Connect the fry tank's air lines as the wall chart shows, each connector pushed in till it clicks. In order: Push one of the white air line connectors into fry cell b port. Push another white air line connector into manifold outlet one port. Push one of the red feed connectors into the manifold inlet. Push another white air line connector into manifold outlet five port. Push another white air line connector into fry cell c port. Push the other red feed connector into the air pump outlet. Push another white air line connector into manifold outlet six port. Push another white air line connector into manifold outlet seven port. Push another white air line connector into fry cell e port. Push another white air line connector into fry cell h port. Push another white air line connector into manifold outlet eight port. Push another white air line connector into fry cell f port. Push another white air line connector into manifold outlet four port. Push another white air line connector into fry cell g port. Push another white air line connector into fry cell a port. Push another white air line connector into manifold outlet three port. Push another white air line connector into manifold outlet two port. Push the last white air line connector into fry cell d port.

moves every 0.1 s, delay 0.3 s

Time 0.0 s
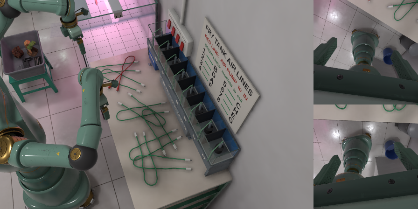C559 R442752397501600500559500419110e442710326 L409733471499600500559501419110e341693490

hold
B501500500
B503499500
R500500500 L500500500 B506498500
B509498501
B512497501
B514496501
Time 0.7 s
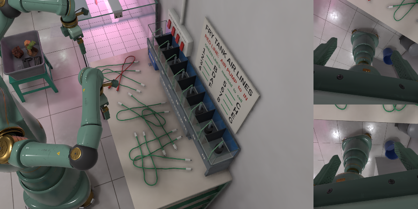C559 R442752397501600500559500419110e442710327 L409733472499600500559501419110e342693491

B517496501
B519495501
B521495501
B523494502
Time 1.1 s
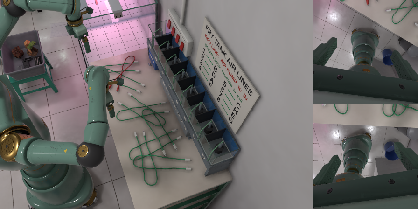C559 R448752400501600500559500419110e447710329 L415733474499600500559501419110e346693492

B524494502
B525494502
B526493501
B526493501
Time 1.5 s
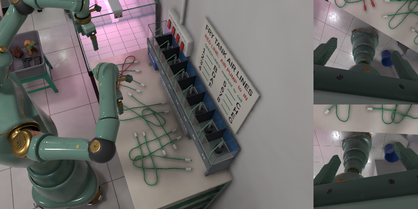C559 R456752404501600500559500419110e456710333 L423733478499600500559501419110e355693496

B526494502
B525494502
B524494502
B523494502
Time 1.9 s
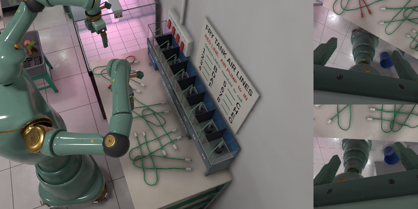C559 R468752409501600500560500420110e468710338 L435733483499600500560501420110e365693501

B522494501
B520495501
B518496501
B515496501
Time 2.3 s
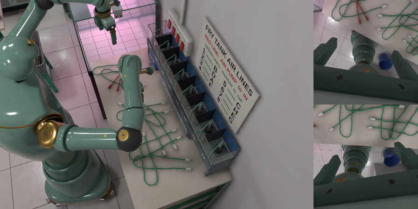C559 R478752414501600500560500420110e478710343 L444733488499600500560501420110e375693505

B512497501
B510497501
B507498500
B504499500
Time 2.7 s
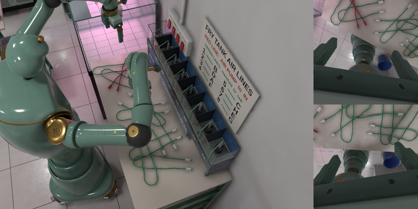C559 R485752418501600500560500420110e486710346 L451733491499600500560501420110e382693508

hold
hold
hold
hold
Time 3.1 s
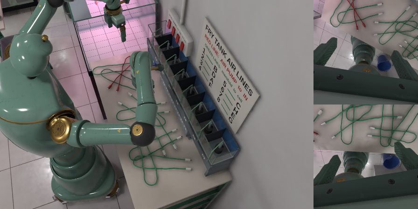C559 R488752419501600500560500420110e489710348 L454733492499600500560501420110e385693509

hold
L489503504501506499489
L477507508502513497468
L466512513502519496500
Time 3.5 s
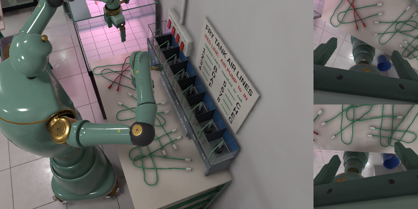C559 R488752419501600500560500420110e489710348 L454733492499600500560501420110e385693509

L458515516502523495477
L454516518502525495500
L453516518502527495481
L454516517501526495500
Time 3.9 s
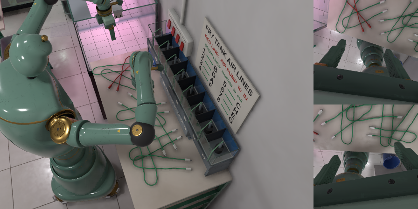C559 R488752419501600500560500420110e489710348 L442737496504600502541500409063e376697518

L457515515501523496490
L466512512500519497500
L477509509500514498500
L488505504
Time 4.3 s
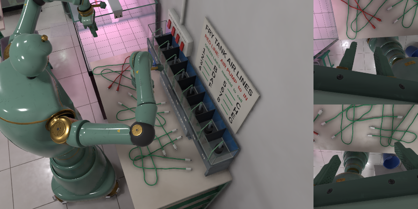C559 R488752419501600500560500420110e489710348 L422744504514599501503500400026e354710531

hold
hold
L500499500500500500500
hold
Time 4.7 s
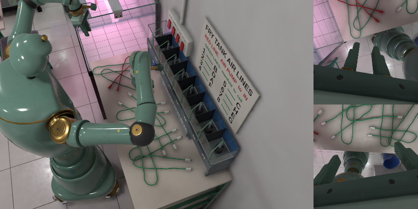C559 R488752419501600500560500420110e489710348 L414747507518598498486500401026e341717534

hold
R499500500
R498500501501501501500
R496500503502501501500e500500501
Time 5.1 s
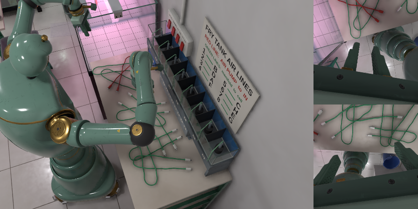C559 R488752419501600500560500420110e489710348 L414747508517598498486500401026e341717534

R494501505503502502500e499497500
R492501507504503503500e498495499
R490501509505504504500e499498499
R488501511506505505500e499498500
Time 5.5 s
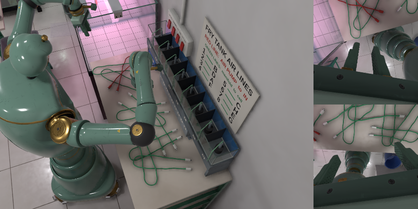C559 R486753420499600502559502420110e489710348 L414747507517598498486500401026e341717534

R486500513507506507500e498495499
R483499515507508508500e499497499
R479499517508510510500e499497499
R477498519509511512500e498496498
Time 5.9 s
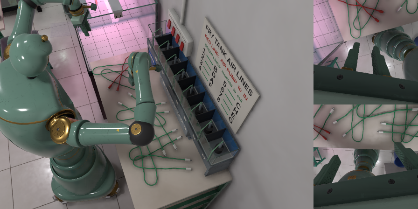C559 R482753425493599511553513416110e489708348 L414747508517598498486500401026e341717534

R475495520509513515500e498496497
R474492522510516517500e497494497
R473488523510519520500e497494496
R473485524509521523500e497495497
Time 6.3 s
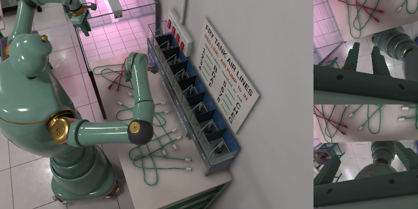C559 R473753433480595525536531412110e488706348 L414747507517598498486500401026e341717534

R475481526508523526500e497495497
R478478527507526528500e497494497
R483475528506528531500e497494496
R490472528506530534500e496494496
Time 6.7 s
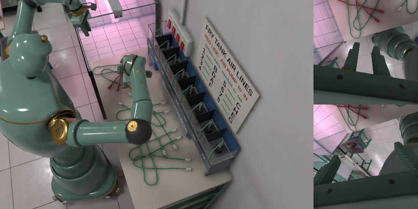C559 R461747444463580546496549413110e487704347 L414747507517598498486500401026e341717534

R498471527505532536500e496494495
R508471526503534538500e496494495
R519472523503536540500e496494495
R529475520503538542500e496495495
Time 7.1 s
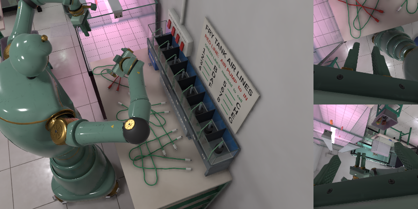C559 R456736456456554572438540432110e485700346 L414747507517598498486500401026e341717534

R538477514503538546500
R544479508504536549500
R547482502505534550500e501506492
R548489496504533551500e503509492
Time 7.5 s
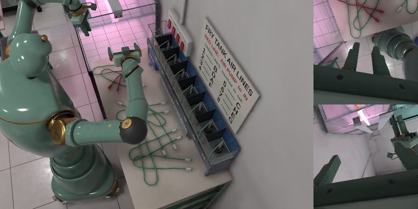C559 R466724466477528593403488480110e483697344 L414747507517598498486500401026e341717534

R548499490503532551500
R546508485503532550500
R543517480502532549500e502510492
R537525476501531548500e502510492
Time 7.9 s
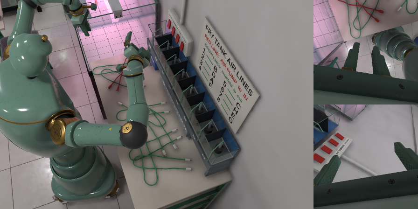C559 R484718466507515599432429516110e483699341 L414747508517598498486500401026e341717534

R529530472500531546500e501508492
R521534469498531544500e501508493
R512537467497529542500e501509493
R504538467496528540500e500505493
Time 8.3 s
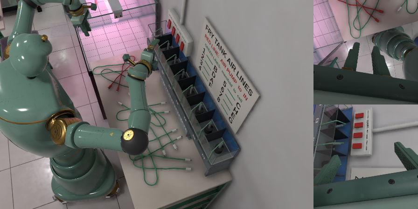C559 R504727456539531586521405525110e484703337 L414747508517598498486500401026e341717534

R496537466494527537500e500505495
R489534466493525535500e500506495
R484530467492523533500e500506495
R480526469491521530500e500504497
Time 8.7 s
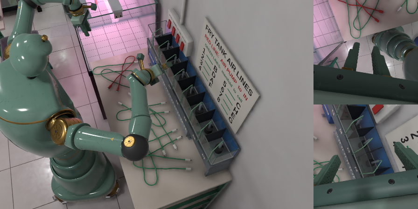C559 R508741443544558569575434507110e484707334 L414747507517598498486500401026e341717534

R477522470491520528500e500505496
R475517472490518526500e500504497
R475513474490515523500e500504497
R475510476490513521500e500504497
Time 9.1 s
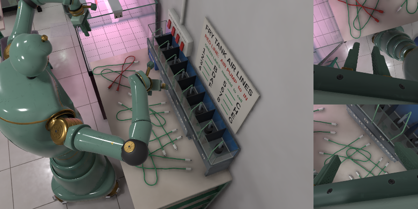C559 R501755429530583548595477480110e484709331 L414747507517598498486500401026e341717534

R476507479491511519500e500504497
R478504481492509517500e499503496
R480502483492508515500e500504498
R483500486492507512500
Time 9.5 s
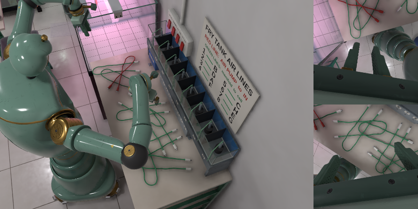C559 R489762416504595530589510456110e484712329 L414747507517598498486500401026e341717534

R485499488494505510500
R488499490495504508500
R491499492496503506500
R494499495498502504500e501504501
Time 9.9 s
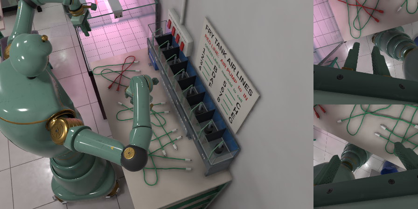C559 R481763410487597520580522444110e483713327 L414747507517598498486500401026e341717534

R497499498499501502500
R498500499499500501500
hold
hold
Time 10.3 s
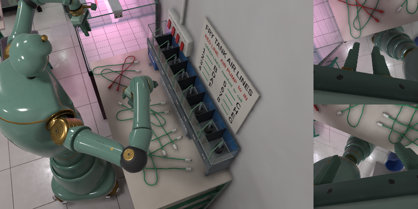C559 R477763407480597517576526440110e483714326 L414747507517598498486500401026e341717534

hold
R500502500e502508500 L500503500
R500510500e505520501 L500510500e500509501
R501519501500500501500e506529501 L501518500e500512501
R501523501e507535502 L501524500499500501500e499516502
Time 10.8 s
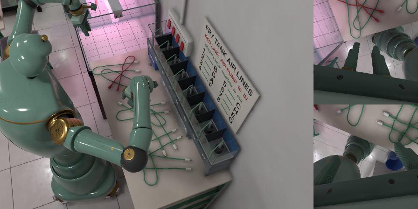C559 R477763407480597516576526440110e483714327 L414747507517598498486500401026e341717534

R500523500e506534501 L500523500e499518502
R500521500e505532501 L499521500e499518502
R499519499e505532501 L499519499e500519503
R498515499e505529501 L499514499e501517502
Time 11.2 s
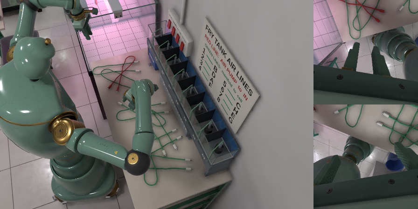C559 R477770407479597516576526440110e486726327 L414755508517599497486500401026e341723535

Re503520501 L499506499501501499500
hold
L498499499500500500500
hold
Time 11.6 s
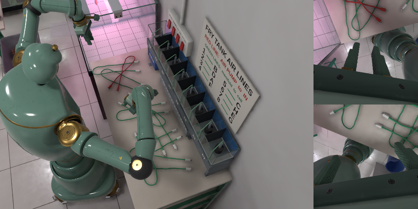C559 R477778407479597516576526440110e488739328 L414763508517599497486499401026e341731536

R500501500500500500500
L501500500
L505503499500501499500
L512509497500502498500
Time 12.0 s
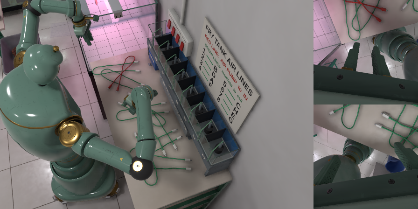C559 R477779407479597516576526440110e488741328 L414763507517598498486500401026e340731536

L522517496499504497500
L532524495499505495500
L539530493499506493500
L543533492499507492500
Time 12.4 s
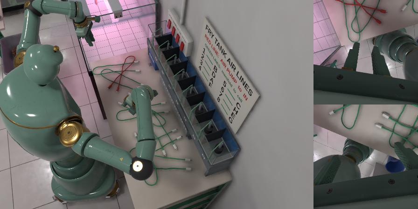C559 R477779407479597516576526440110e488741328 L416766507518598497484500401026e343732536

L545534491498508492500
L546534491498508492500
L546534492498508492500
L545535492498507492500
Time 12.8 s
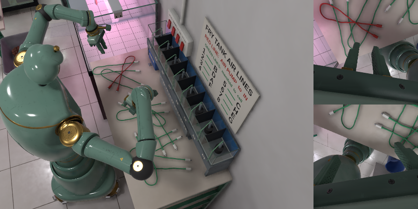C559 R477779407479597516576526440110e488741328 L433778504526596493475500403026e354741538

L545535492497507492500
L545534492497508491500
L544535492497507492500
L543536492497506493500
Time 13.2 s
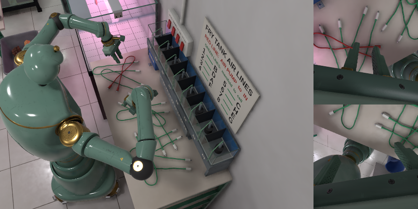C559 R477779407479597516576526440110e488741328 L453794500534593486463499407026e368754536

L537538493498506493500
L531541494498505494500
L522536497499503495500
L514528498499502497500
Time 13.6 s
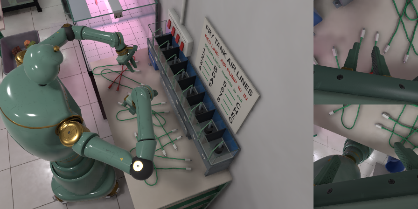C559 R477779407479597516576526440110e488741328 L473810496541588477453499412026e380767529

L507516499
hold
L499500500501500499500
hold
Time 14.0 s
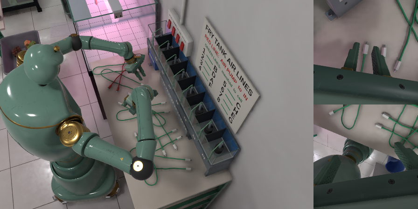C559 R477779407479597516576526440110e488741328 L483826494545585471447499415026e387778522

hold
L499508497500499501500
L498517495
L498521495501499501500
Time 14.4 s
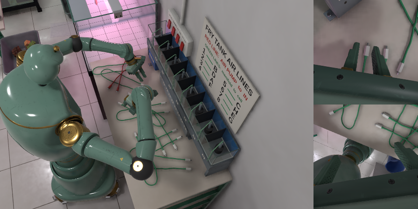C559 R477779407479597516576526440110e488741328 L483827494546584472447500415026e387779521

L497521496501499501500
L498518498
L499515499
L500509500
